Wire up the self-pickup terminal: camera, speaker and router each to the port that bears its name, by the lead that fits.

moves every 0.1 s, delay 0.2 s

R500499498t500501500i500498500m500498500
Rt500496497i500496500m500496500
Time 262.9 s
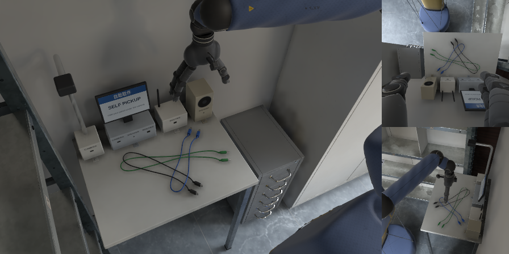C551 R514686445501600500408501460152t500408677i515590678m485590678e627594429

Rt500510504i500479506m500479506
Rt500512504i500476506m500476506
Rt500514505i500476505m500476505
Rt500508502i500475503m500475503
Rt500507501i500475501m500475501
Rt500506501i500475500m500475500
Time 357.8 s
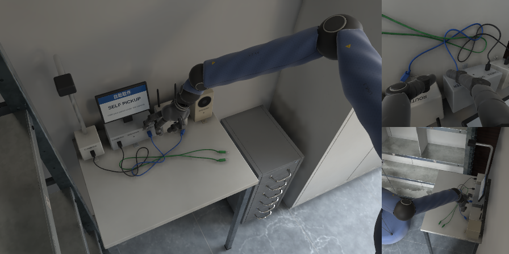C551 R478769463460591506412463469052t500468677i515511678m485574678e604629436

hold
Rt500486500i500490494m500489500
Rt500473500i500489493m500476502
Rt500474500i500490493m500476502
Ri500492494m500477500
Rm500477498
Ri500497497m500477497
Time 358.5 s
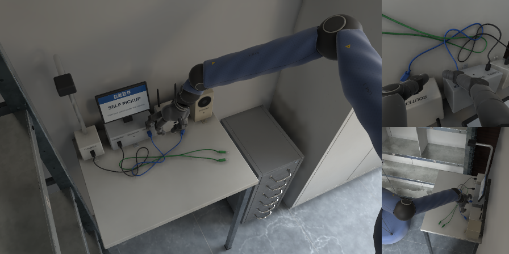C551 R479769463460591506412463469061t500443677i515500671m485553680e604630436

Rm500479497
Rm500481497
Rm500483497
Rm500484497
Rm500484496
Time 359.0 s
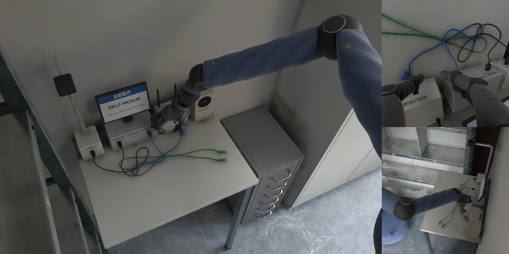C551 R479769463460591506412463469046t500440677i515496667m485522676e604630436

Rm500485496
hold
hold
hold
hold
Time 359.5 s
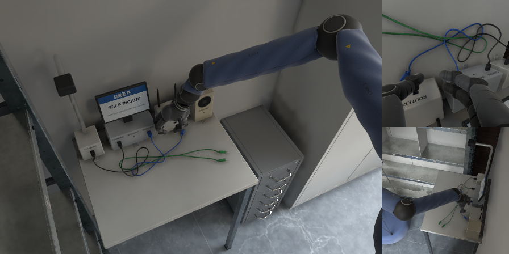C551 R479769463460591506412463469036t500440677i515496667m485501671e604630436

R500498499
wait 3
R502503503
R504508507
R503512507
R502513504
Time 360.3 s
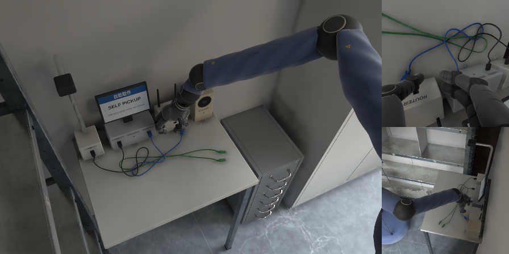C551 R479770464460591506412463469036t500440677i515496667m485500671e604631436

R501513501e500521501
R500512499e502523500
R500509499
R501507498
R502503497
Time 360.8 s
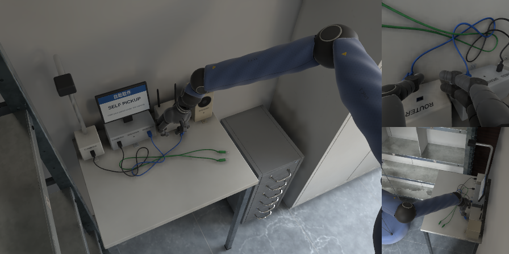C551 R480778466460591506412463469036t500440677i515496667m485500671e605639436

R505500497
R510499496
R515499494
R516499493
R516499494
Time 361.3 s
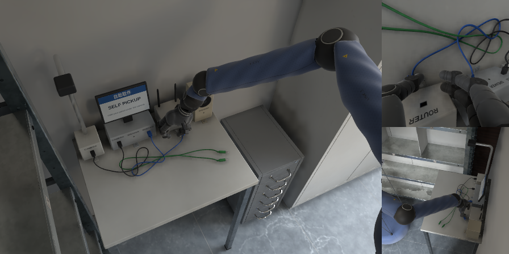C551 R484780465460591506412463469035t500440677i515496667m485500671e609639437

R515498493
R515498494t500499500
R516499494
R515498494e510498501
R509495496
